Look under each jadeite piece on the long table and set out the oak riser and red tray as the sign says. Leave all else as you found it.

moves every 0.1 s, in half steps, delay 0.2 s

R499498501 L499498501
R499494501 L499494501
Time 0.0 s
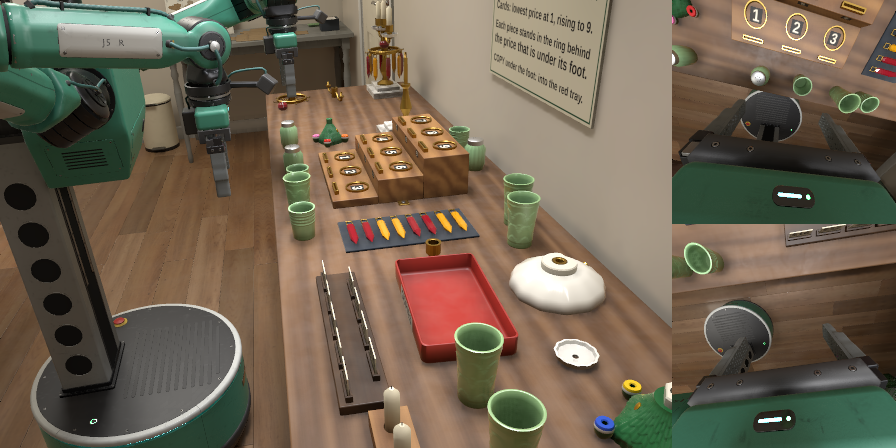C527 R452585463499600500519500402110e374515414 L472576578500600501520501402110e441533664

R497482503e504484499 L497482500e501486499
R496464501e503466500 L496466501e501468499
R496450501e503456500 L496452501e500456500
R496444501e503456500 L497444503e500454497
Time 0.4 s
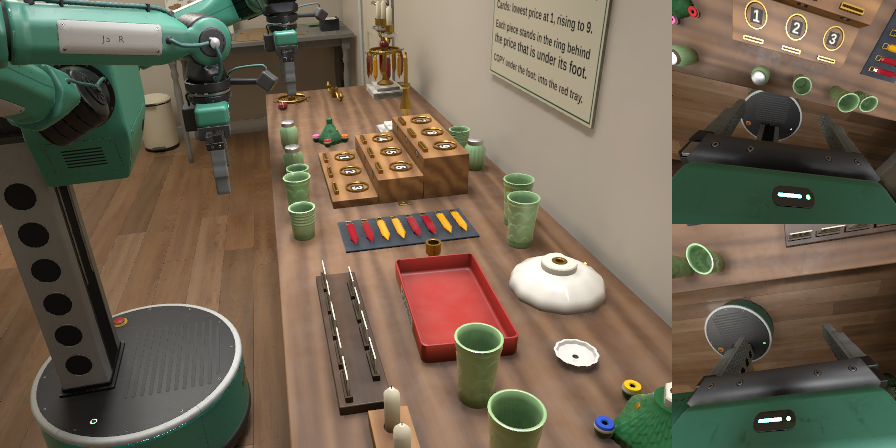C527 R452583463499600500519500402110e374514414 L472574578500600501520501402110e441532664

R499446501e503456500 L499446501e500454497
R499452501e504458499 L499454501e501456499
R499458501e504460499 L497458503e501460499
R497458500e504460499 L497458503e501460499
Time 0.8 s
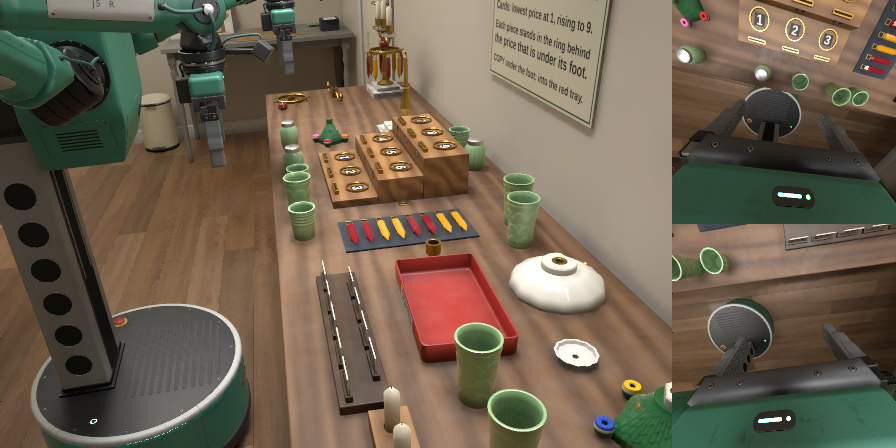C527 R452572463499600500519500402110e374504415 L472563578500600501519501402110e441521664

R497454500e504458499 L497454503e501458499
R497456503e504456499 L496456501e501458499
R497466503e507460499 L497466500e503462500
R497480503e507474499 L499482501e503478500
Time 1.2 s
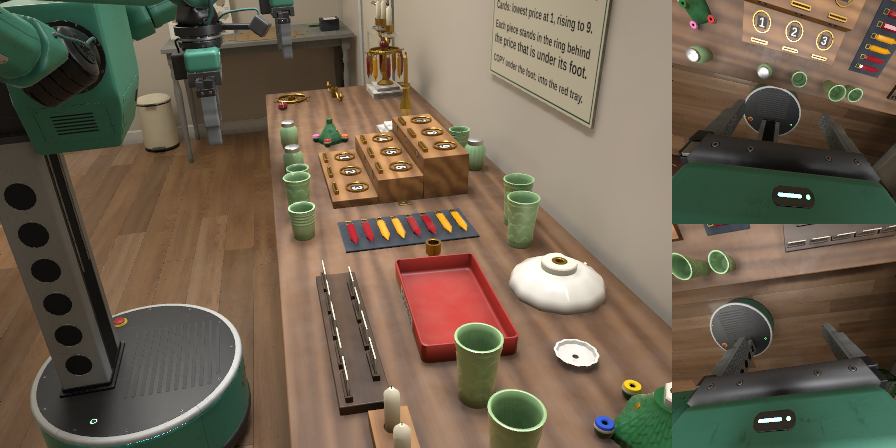C527 R452563463499600500519500402110e374495414 L472554578500600501519501402110e441513664

hold
R499498501
hold
hold
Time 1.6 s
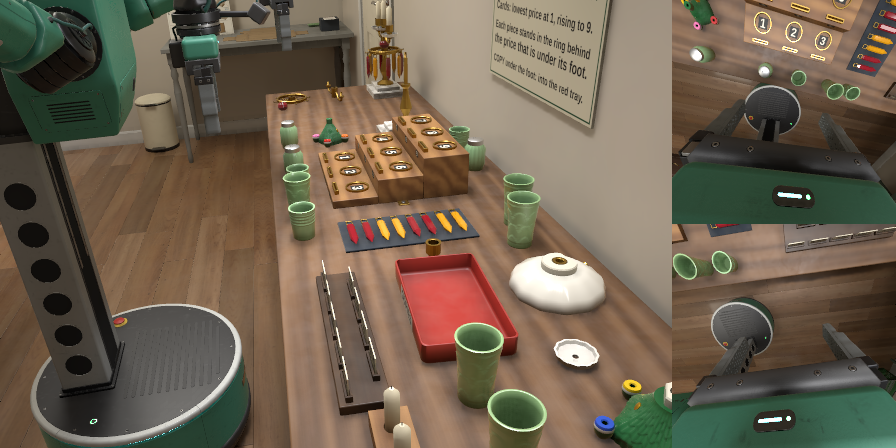C527 R452560463499600500519500402110e375489414 L472551578500600501519501402110e441507664

hold
B504497499
B514490497
B527482495
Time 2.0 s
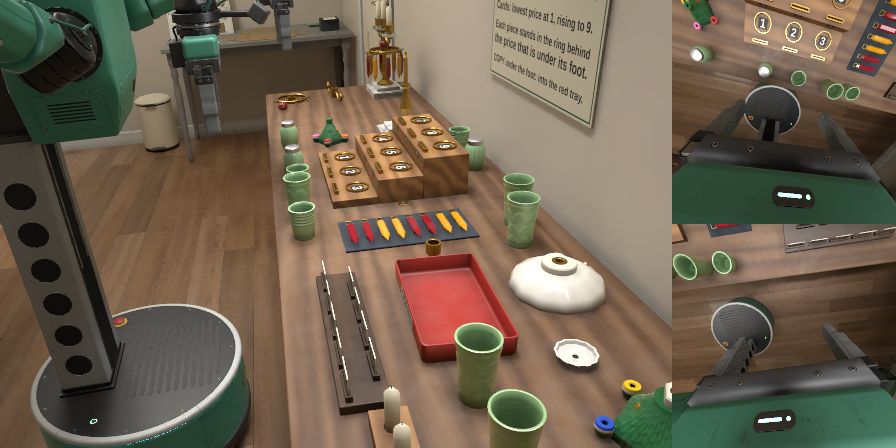C527 R452560463499600500519500402110e374490414 L472551578500600501519501402110e441507664

B538474493
B546468492
B550465491
B549466491
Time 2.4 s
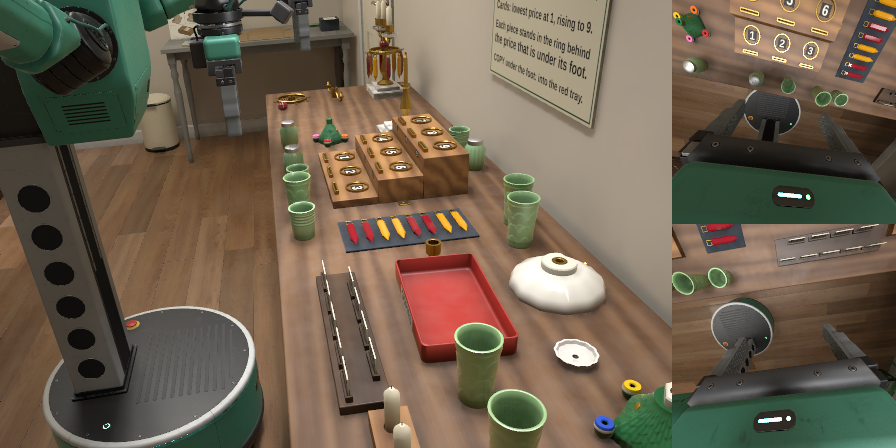C527 R464560455499600500517500401110e384490409 L485551570500600500518501402110e453508658

B544470491
B536475493
B525483495
B512491498
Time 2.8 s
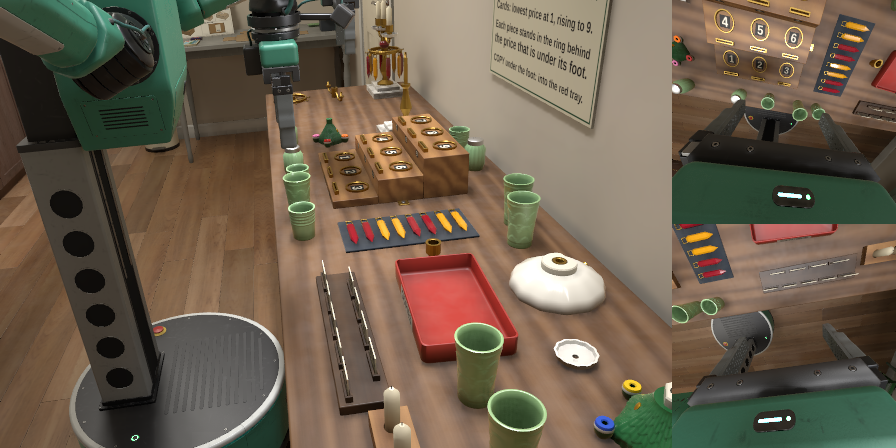C527 R484560442499600500515500401110e402490398 L508551556499600501515501401110e478507645

hold
hold
hold
hold
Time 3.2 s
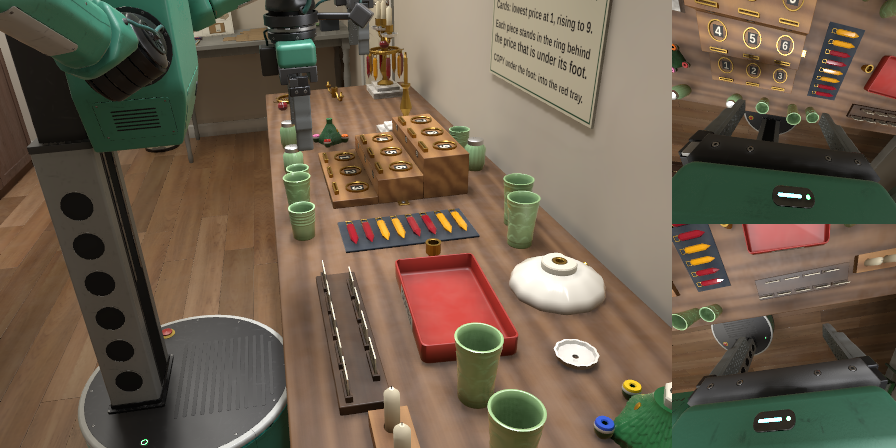C527 R487560439499600500514500401110e407489395 L512551553500600501515501401110e486507641

hold
hold
hold
hold
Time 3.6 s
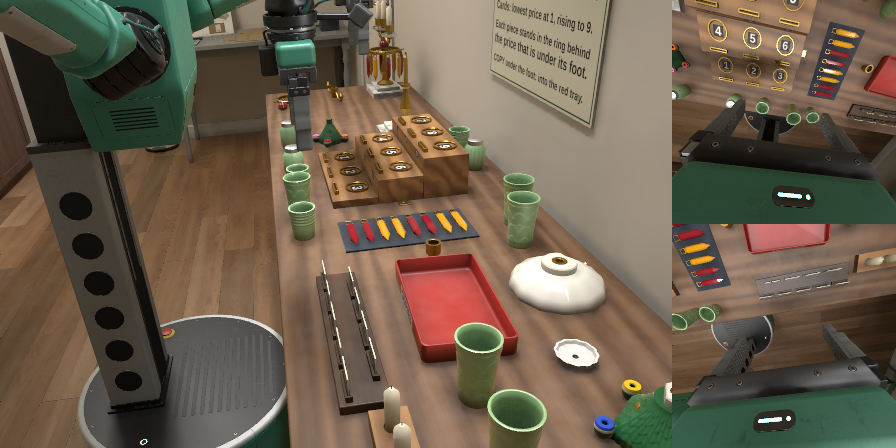C527 R488560439499600500514500401110e408490394 L513551553500600501515501401110e486507640

hold
hold
hold
R499500499
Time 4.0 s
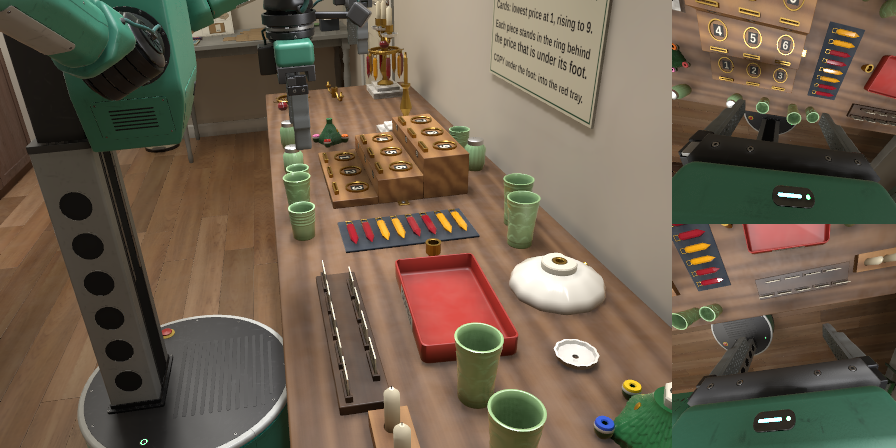C527 R487560439499600500514500401110e407490394 L512551553500600501515501401110e486507641

R500506492499502496500
R504512484497506492500e493514493
R507518476497508489500e487520490
R511526469497508486500e484524490
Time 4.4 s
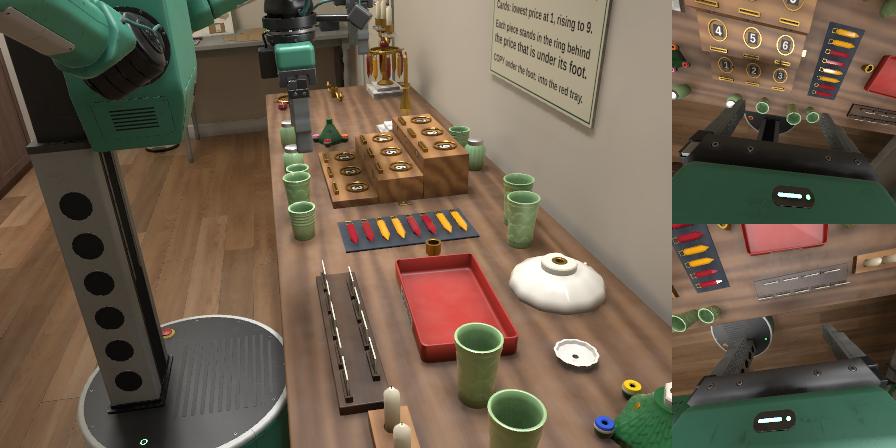C527 R488561438501600499513499401110e407490394 L513551553500600501515501401110e486507641

R514532463497508483500e480528489
R514536463497510480500e479536487
R517540463497510477500e474540486
R517546463497508477500e477544486
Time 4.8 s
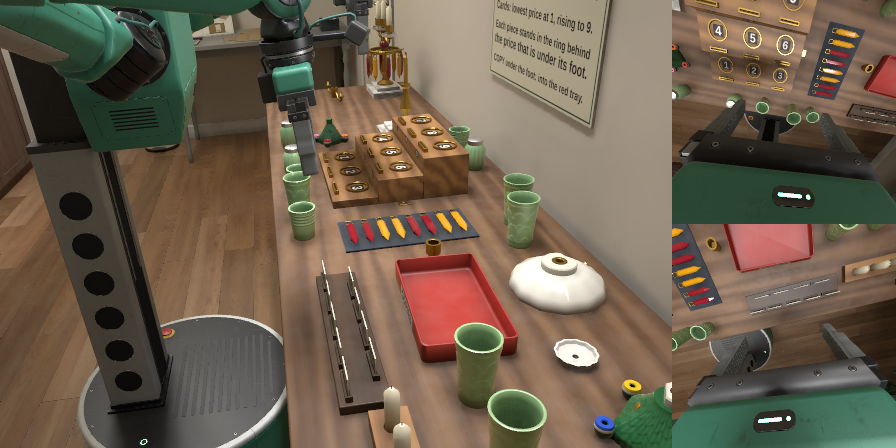C527 R491567431511599497507497400110e403495392 L513551553500600501515501401110e486507641

R518548467497506477500e479548485
R518550473498506476500e480552486
R518550482500502475500e479554487
R520550491500500475500e484556487
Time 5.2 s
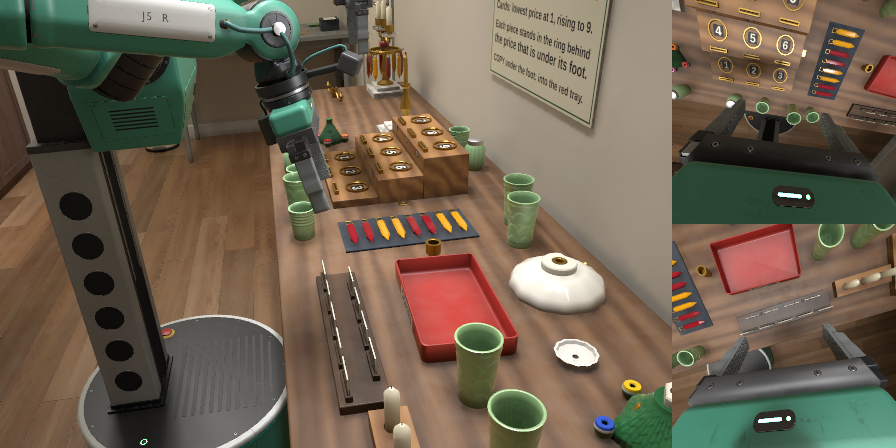C527 R495578424527596495500495400110e397503390 L513551553500600501515501401110e486507641

R520548500500498475500e491558489
R520546508501496476500e491556489
R518542518503492477500e497552492
R517536525503492480500e500546492
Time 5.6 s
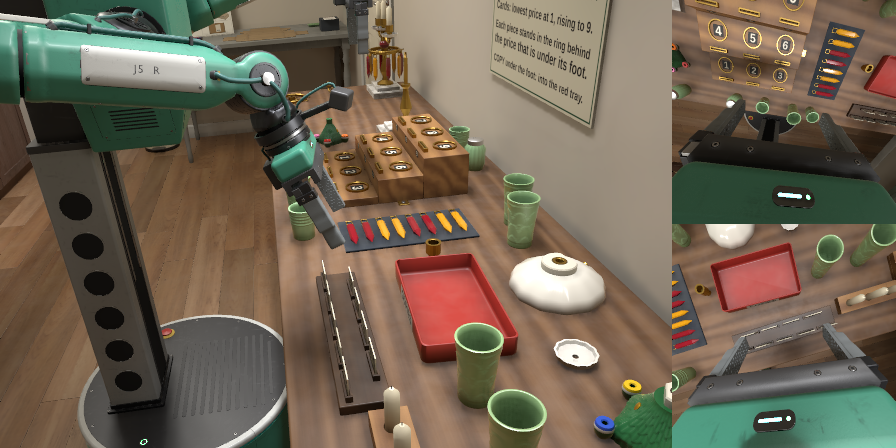C527 R500589422544590496500496400110e393515387 L513551553500600501515501401110e486507641

R514530528504490482500e500542494
R511526531506490483500e503540497
R510522532504490484500e506536497
R507518530503492489500e507528496
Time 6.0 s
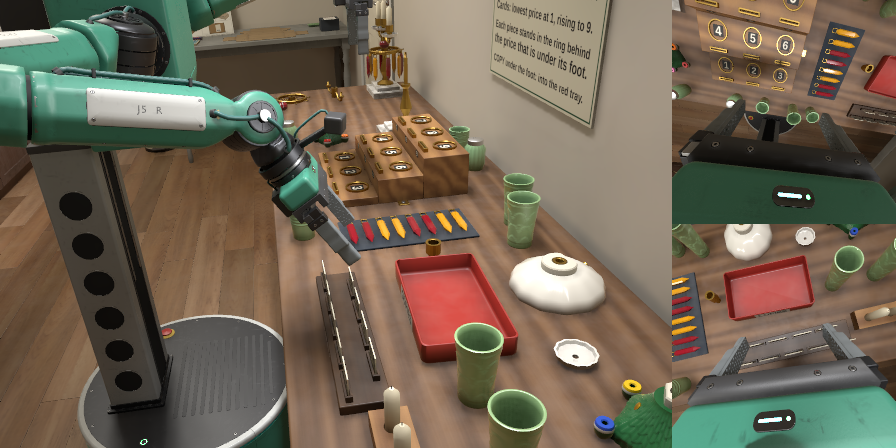C527 R504596427556583502506498400110e392524386 L513551553500600501515501401110e486507641

R506512525501492490500e506524497
R503506520501494493500
R500502511
R500498506501500499500
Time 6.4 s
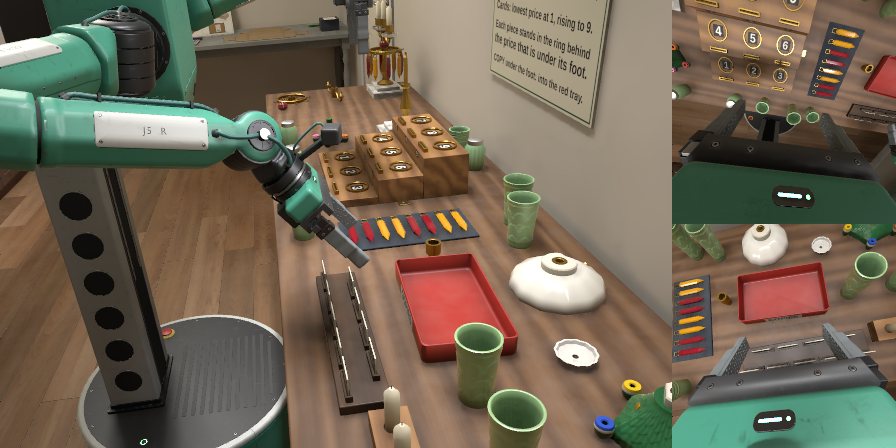C527 R506600433563577507512499401110e393531385 L513551553500600501515501401110e486507641

hold
hold
R497498500
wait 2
R497496503
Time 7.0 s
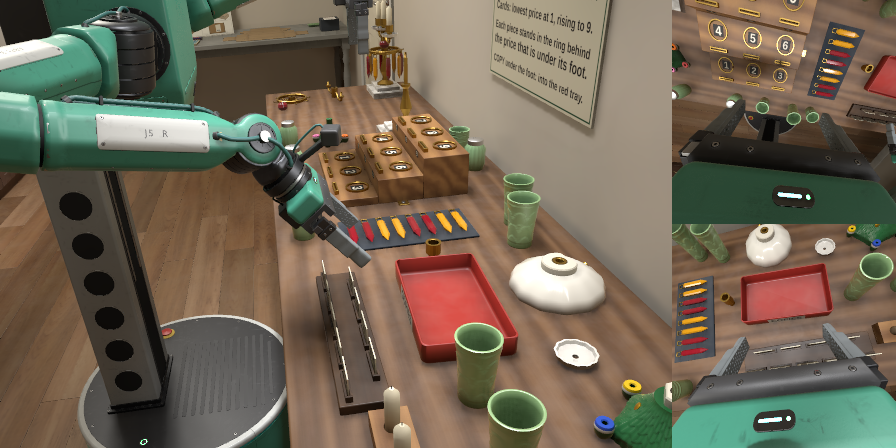C527 R506601434564577508513500401110e393531385 L513551553500600501515501401110e486508641

R494496503
hold
hold
hold
R503518500499500499460 L499510527499500493460
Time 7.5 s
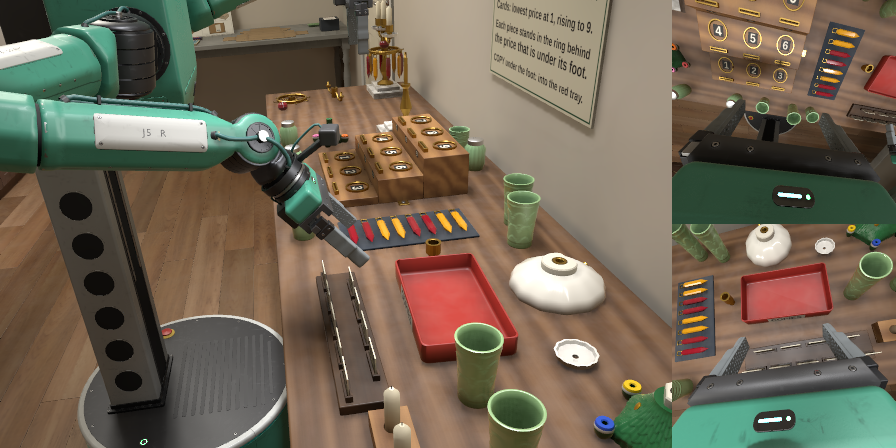C527 R505600434564577508512500401110e393531385 L513551553500600501515501401110e486508641

R507540499499498499460 L500522557496500487460
R506548500500498500460 L501534585494500483460
R503542503500500500460 L502540598496500479460
R499524501500500500460 L502542603494498477460
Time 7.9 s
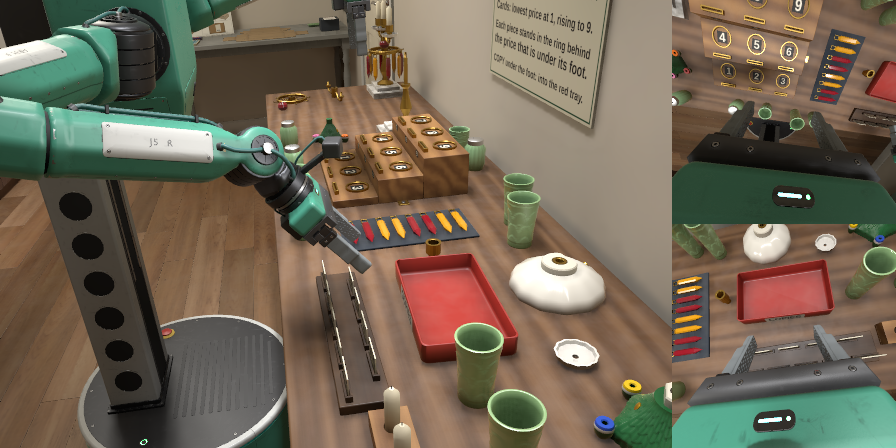C527 R507606433564577509513500401074e395532385 L513554560506600499515498401074e484509647

R499508501500500500471 L503540602494498477460e437530601
L502540603494500477473
L501540602496500476500
L502542603496500476500
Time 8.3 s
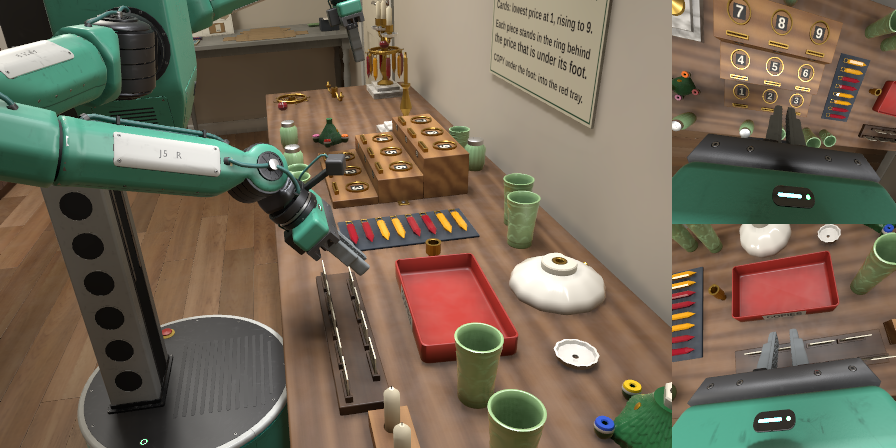C527 R507611433564577509513500401018e398532384 L514563581522597495515492401000e472516668

L503540602494498477500
L503540602494498477500
L503540602494500477500
L502540600494500477500e387536563
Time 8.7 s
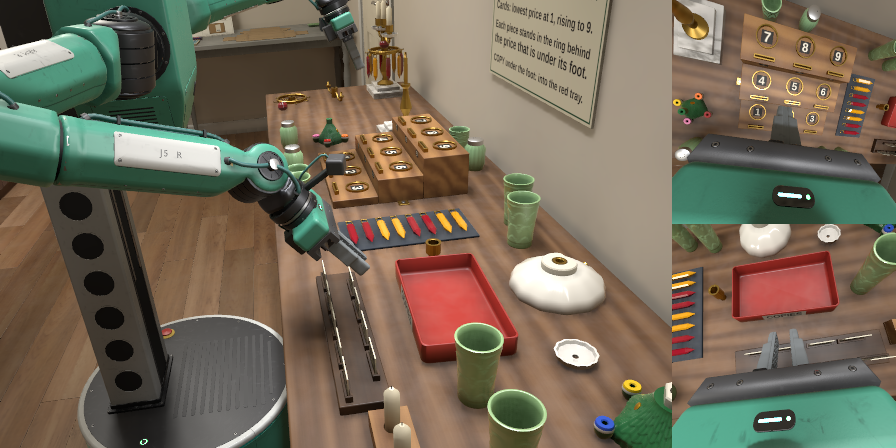C527 R507611433564577509513500401018e398532384 L514572603538592492513486402000e454525688

Re497508500 L501540602494498477500e387530552
R497498500 L502542603496498476500e384526543
L502540600496500476500
L502538600494500477500
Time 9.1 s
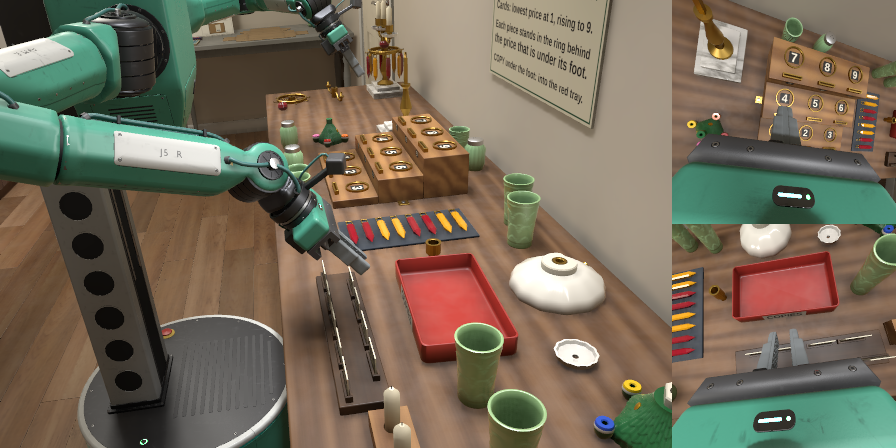C527 R507611433564577509513500401018e398532384 L515581624553584488511480403000e430533701

L502538600496498479500
L501532585496498482500
L500522562497500486500
L500512534497500492500
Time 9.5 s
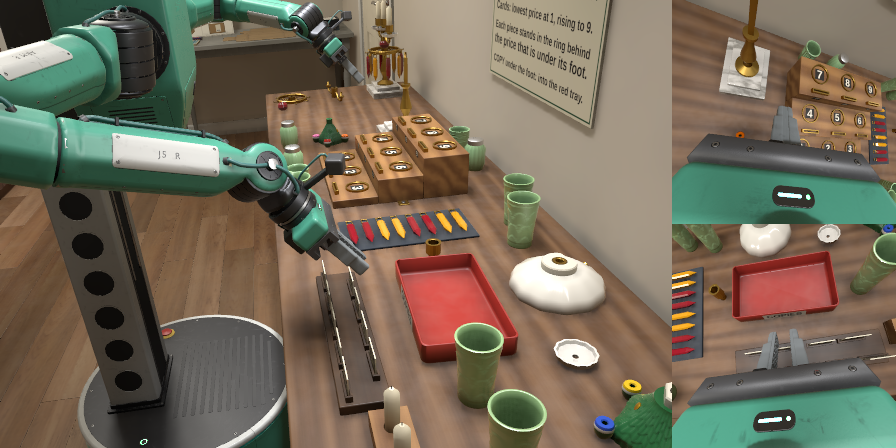C527 R507611433564577508513500401018e398533384 L516590645565574486508475403000e408538706

hold
hold
hold
hold
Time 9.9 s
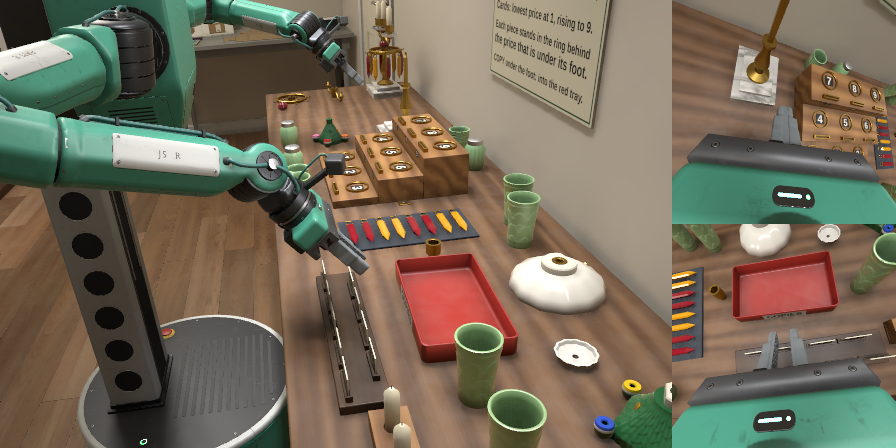C527 R507611433564577508513500401018e398533384 L516592651569571485506473404000e400538707

hold
L496496499
hold
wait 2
R496500504494488503500
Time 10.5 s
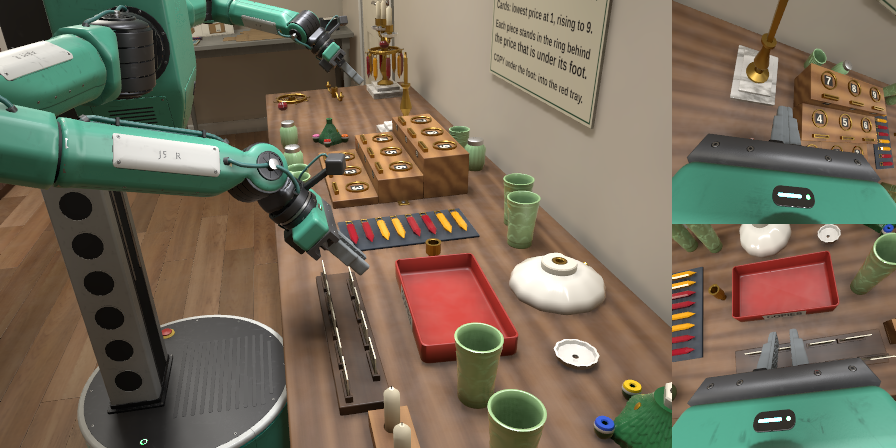C527 R507611433564577508513500401018e398533384 L515592651569571485506473404000e400538707

R492502506489474506500
R487504507487468510500
R487504507487466510500
R489502509486466511500
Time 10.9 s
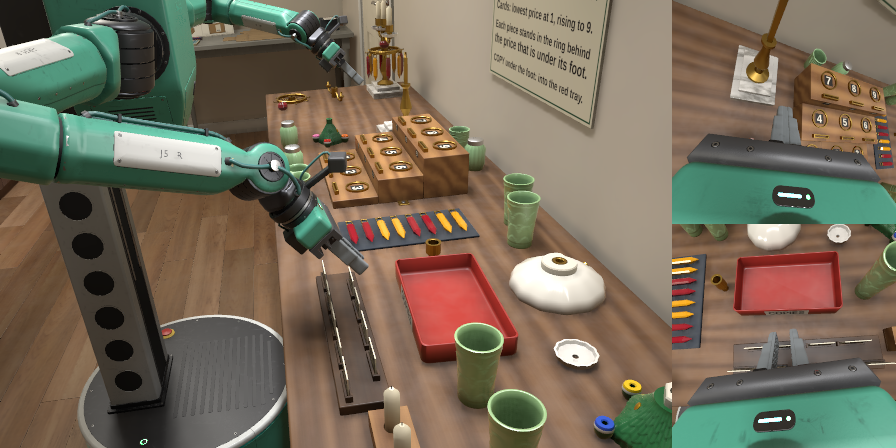C527 R506611434560579512525496403018e399532384 L515592651569571485506473404000e400538707

R487502507486466511500
R487504507486466511500
R487504507486466509500
R487502507486466509500
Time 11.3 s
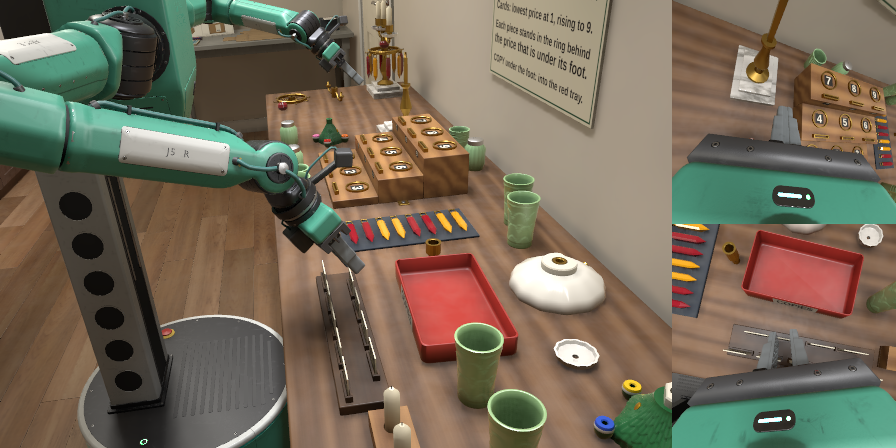C527 R503612436550585517548490413018e402528384 L515592651569571485506473404000e400538707

R486502506486466511500
R486504506486466511500
R486504506486466511500
R487504504487468510500
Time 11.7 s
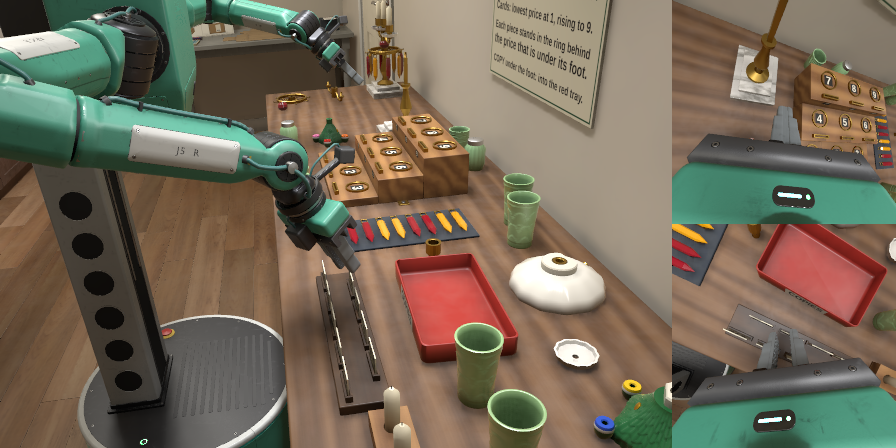C527 R501613437538590520569486429018e405527384 L515592651569571485506473404000e400538707

R487502504487468510500
R486504506485466510500e520514497
R487502504485466510500
R487502504486466511500
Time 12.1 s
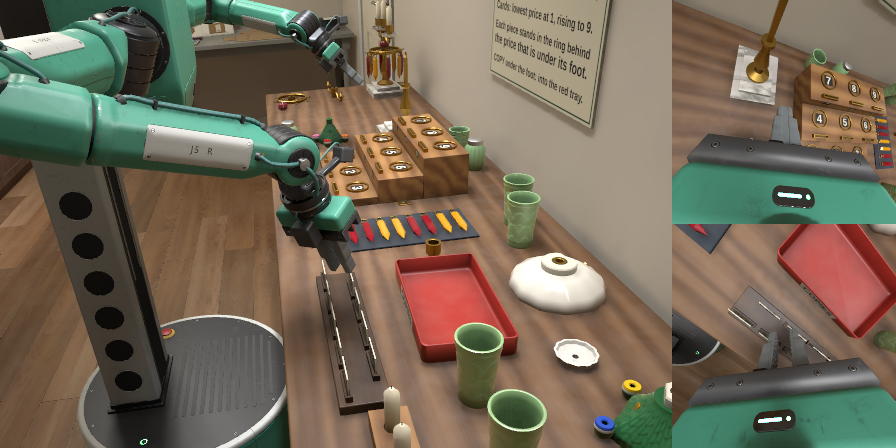C527 R499614438527594519585486449018e409528383 L515592651569571485506473404000e400538707

R486504503486466511500
R487502504486466511500
R487502501487468510500
R487502501487468510500
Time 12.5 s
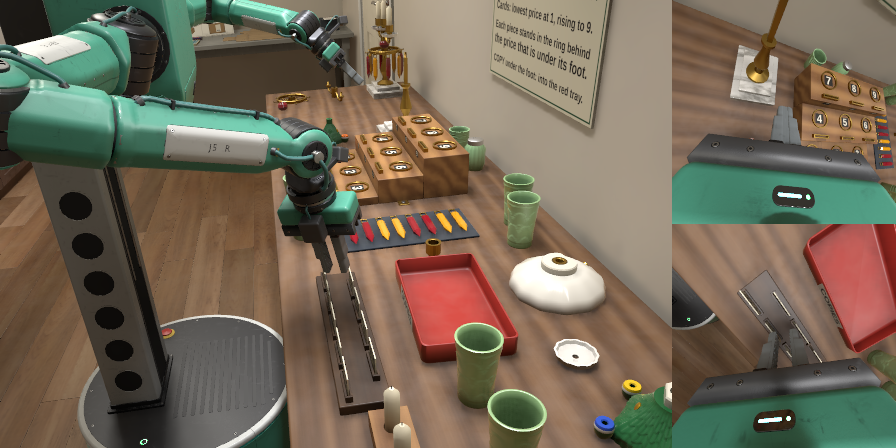C527 R496615439515598514596489473018e413530383 L515592651569571485506473404000e400538707

R487502501485466510500
R487502504485466510500
R487506504487468510500
R490520501490476507500
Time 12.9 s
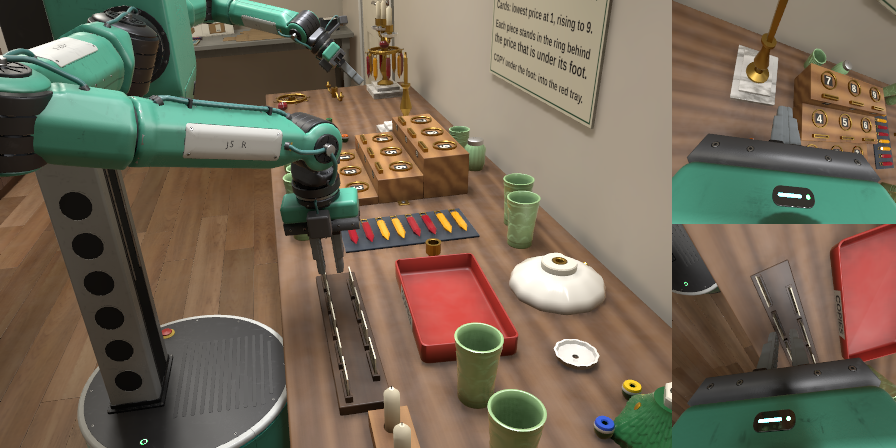C527 R494616439505600506600495499018e418532383 L515592651569571485506473404000e400538707

R494534500493486504500
R497526500
R497510500500498500500
hold
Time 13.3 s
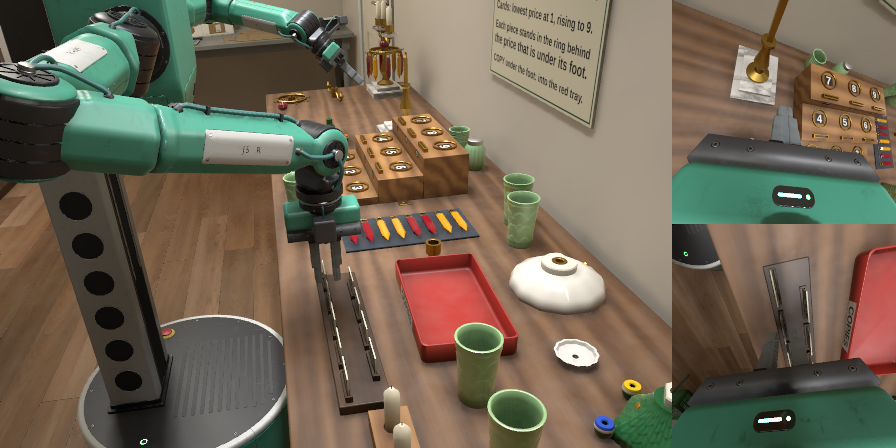C527 R492621439500600500599500514018e424534384 L515592651569571485506473404000e400538707

hold
R497514500
R499530499
R497538497499500501500
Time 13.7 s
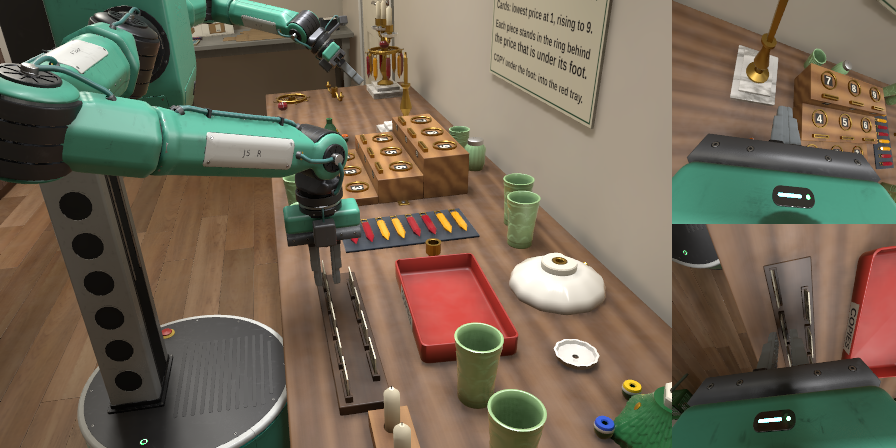C527 R492621439500600501599500514018e424534384 L515592651569571485506473404000e400538707

R499534499
R497520500
R497508500
hold
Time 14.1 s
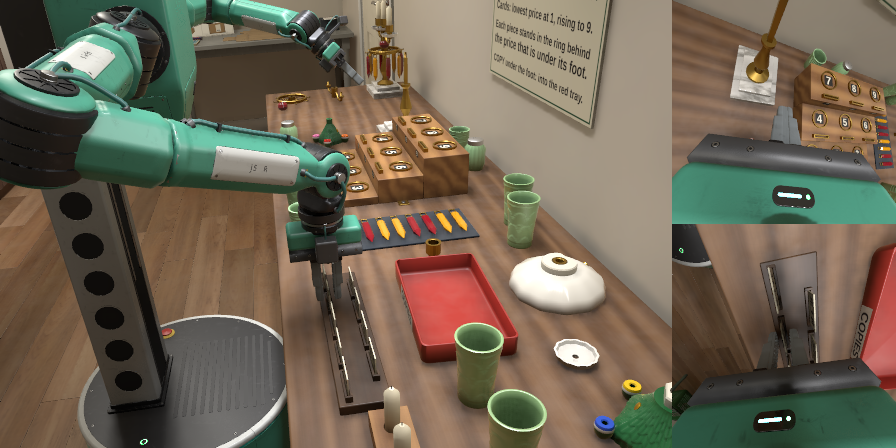C527 R492629439499600500599501514018e427535384 L515592651569571485506473404000e400538707

R499498501500500500482
hold
hold
hold
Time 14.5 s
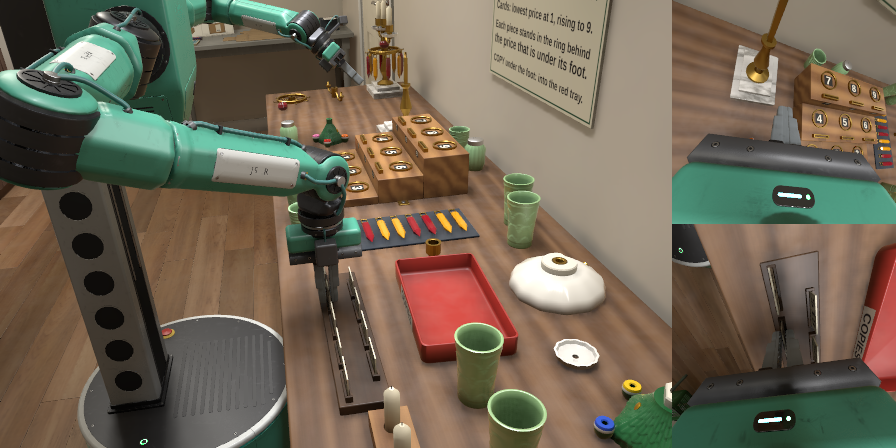C527 R492629439499600500599501514001e428536384 L515592651569571485506473404000e400538707

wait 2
R499488499
R499474499
R497456500
R499444501
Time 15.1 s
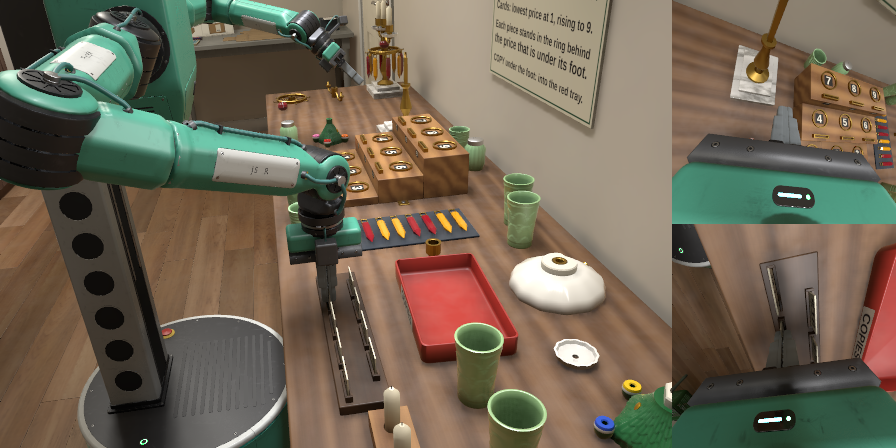C527 R492629439499600500599501514001e427536384 L515592651569571485506473404000e400538707

R503434508
R506428517
R513430535503500500500
R522440552
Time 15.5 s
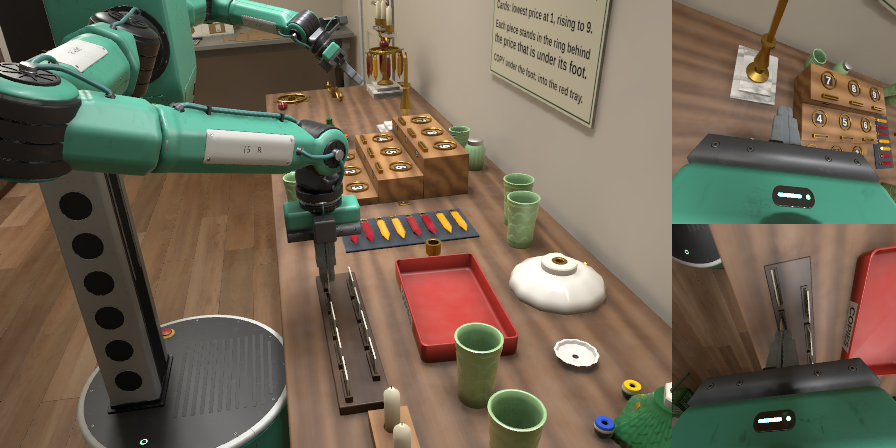C527 R492618440500600500599500514001e424534384 L515592651569571485506473404000e400538707

R532456573503500500500
R539472589504500501500
R544482597
R544488600504500501500e611532536
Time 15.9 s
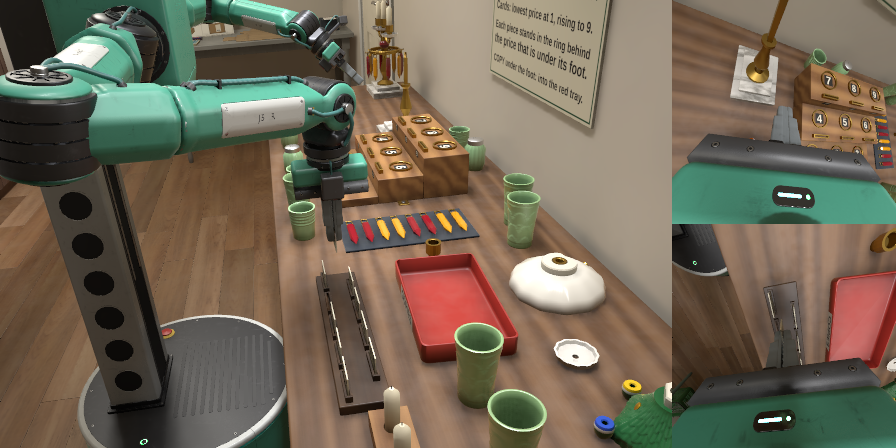C527 R497605450500600502599500514001e431536385 L515592651569571485506473404000e400538707

R543490602506500500500e608522542
R542490600
R543490599504500499500
R544490600506500500500
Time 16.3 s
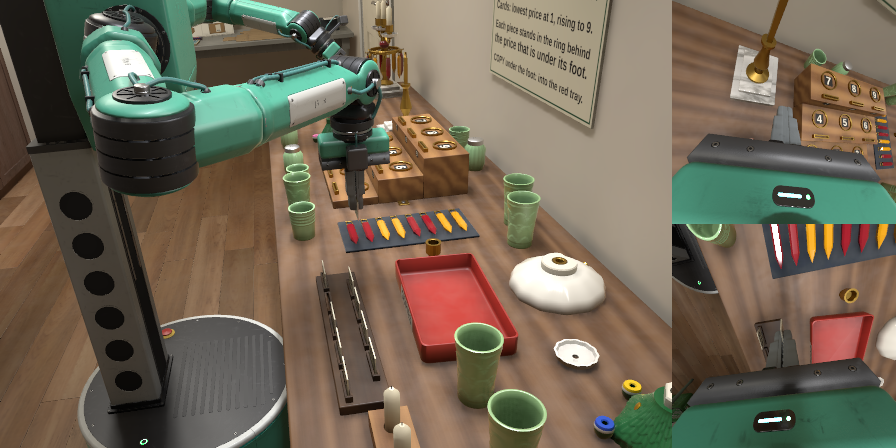C527 R507603471499600505599501514001e454543392 L516592651569571485506473404000e400538707

R543490599506500500500 L499498499
R543490599506500500500
R544490600
R544490600506500500500
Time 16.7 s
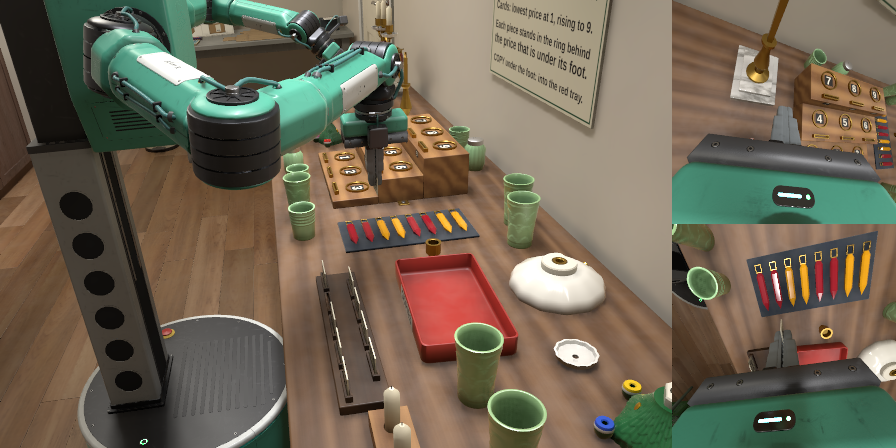C527 R516601492499600507599500514001e474547405 L515592651569571485506473404000e399538707

R544488600
R543488599506500500500e566502584
R543490596
R544490597504500499500
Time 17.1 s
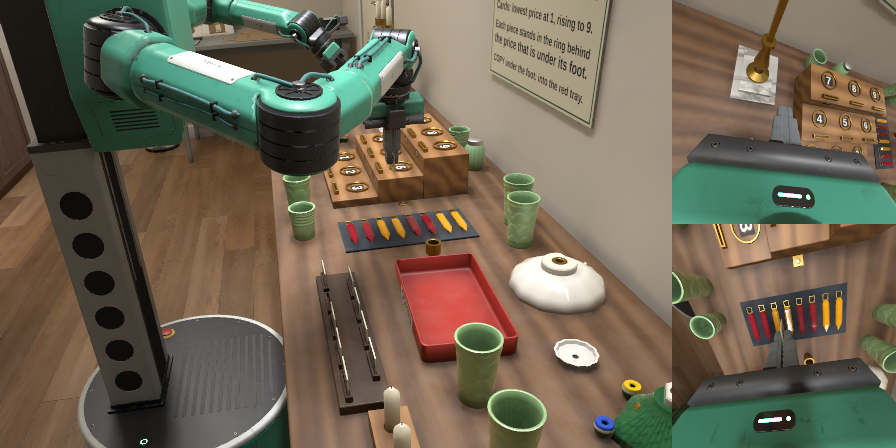C527 R526599513498599510599500514001e491551421 L515592651569571485506473404000e399538707

R543490599506500500500
R543488599
R544490597504502499500
R543490596504502499500e535492596
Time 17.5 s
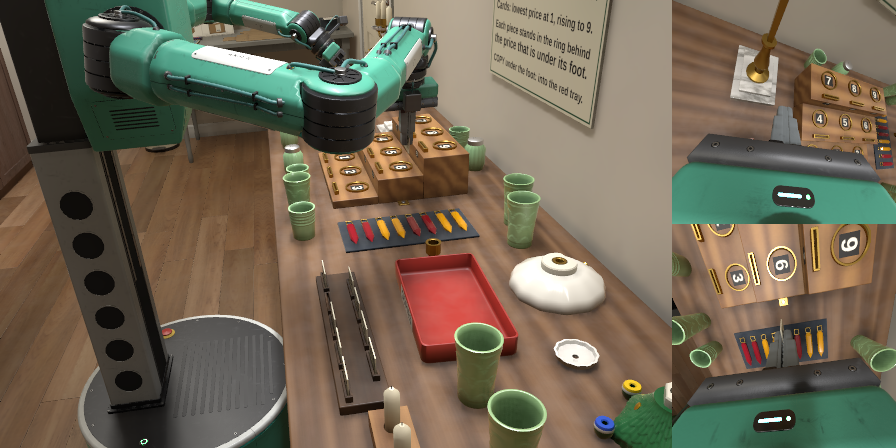C527 R535597534498599513599501514001e502551440 L515592651569571485506473404000e399538707

R540492590506500500500
R536496580
R523516551504500499500
R510532521
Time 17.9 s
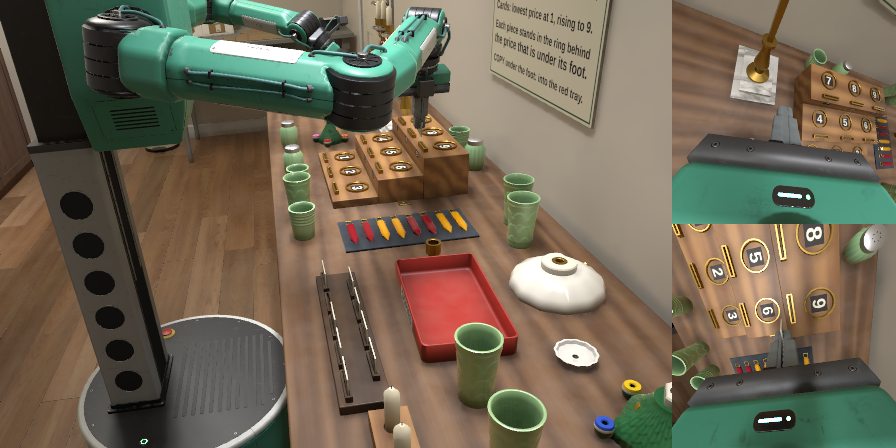C527 R544596554497599516599501513001e509550460 L515592651569571485506473404000e399538707

R501526499
R499508496
hold
hold
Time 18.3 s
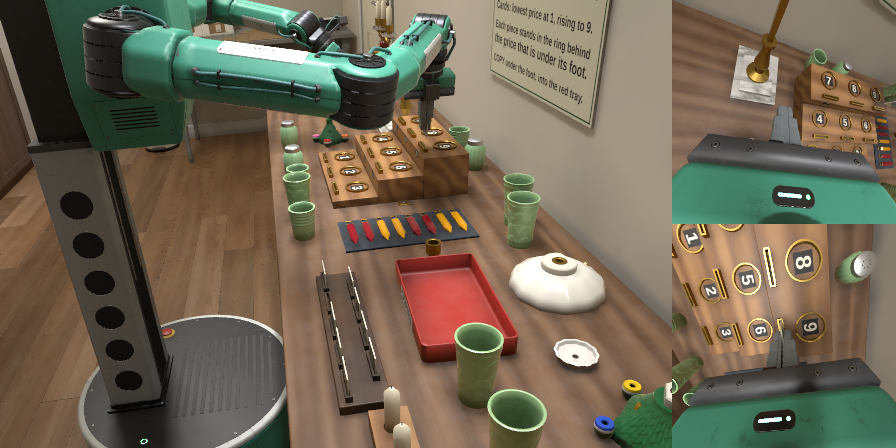C527 R548600562497598517599500513001e511552467 L515592651569571485506473404000e399538707

R499500499
hold
R499500496
R500500494
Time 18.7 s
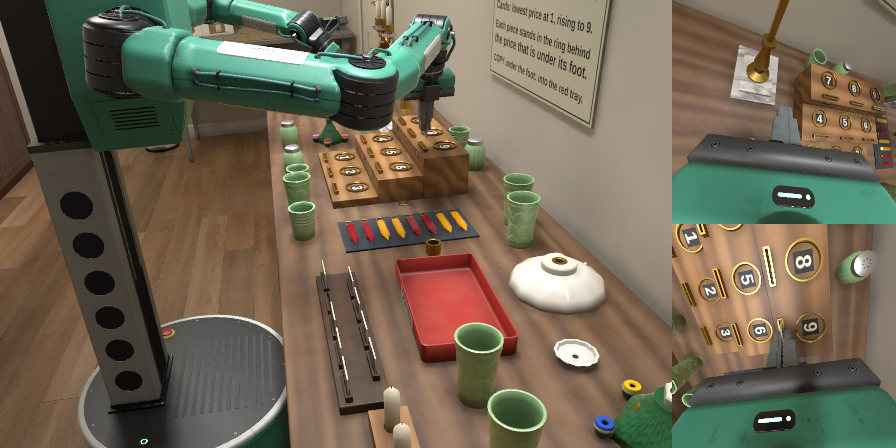C527 R548601562498598517599500513001e510552467 L515592651569571485506473404000e399538707

hold
hold
hold
R494510492
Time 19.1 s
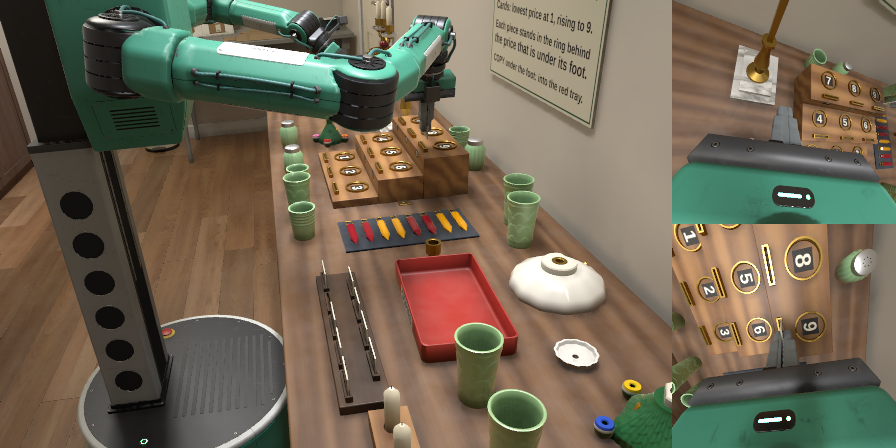C527 R548601561498598517599500514001e510553467 L515592651569571485506473404000e399538707

R493520484499500499500
R494516486
R497502494500500500500
R497498500
hold
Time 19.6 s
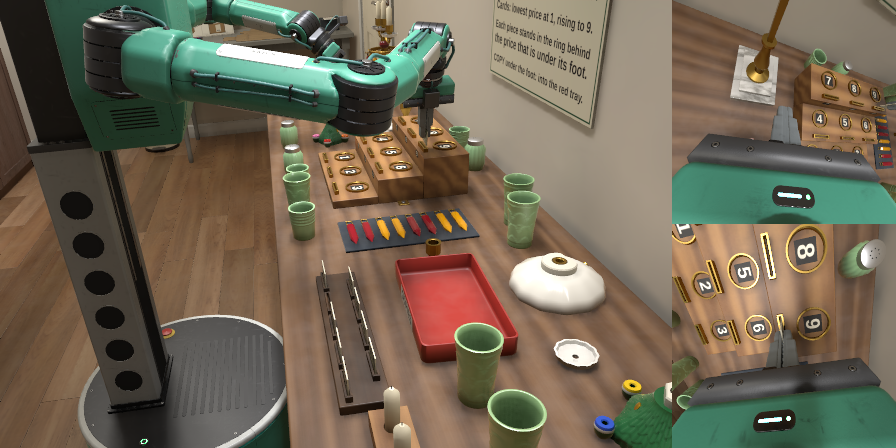C527 R547604559498599517599500513001e510554465 L515592651569571485506473404000e399538707

hold
hold
R497496497
hold
hold
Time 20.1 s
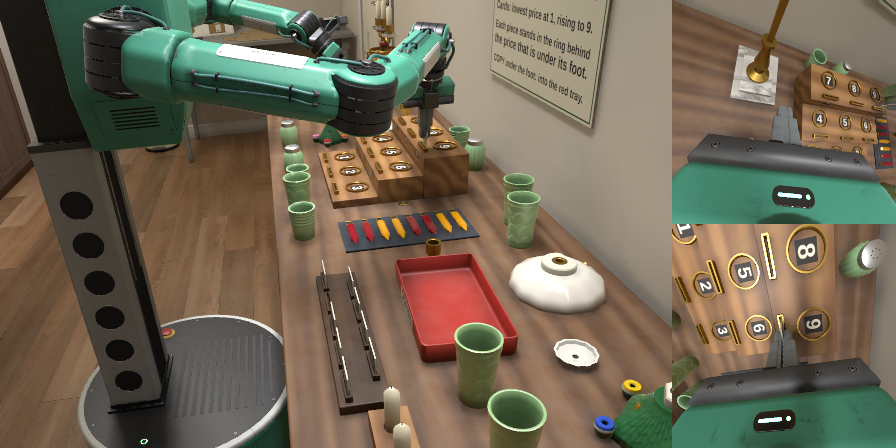C527 R547604560498599517599500513001e510554465 L515592651569571485506473404000e399538707

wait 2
R497500500
R497504500
R497508500
R499508496
R499506493
